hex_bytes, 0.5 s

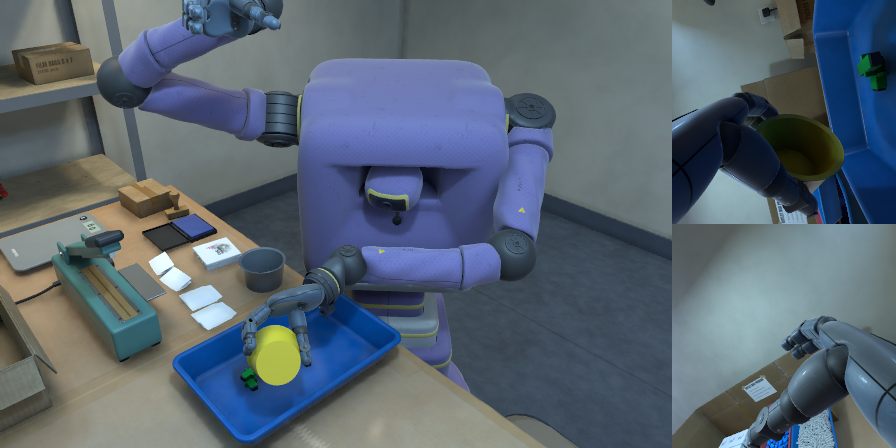R -130 128 746, 43 12 -90, -89 -12 -44, 83, tips 17 -11 104, 26 92 107, 7 92 107. L -89 590 633, -7 37 -93, 94 33 6, 72, tips 16 6 106, 26 -82 107, 7 -82 107. Camera 704, 0 50 87, 100 0 0

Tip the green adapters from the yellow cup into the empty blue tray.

80080080080080080000080080080080080080080080080070C94B7F46C4A664404C8800800800800800800800800800
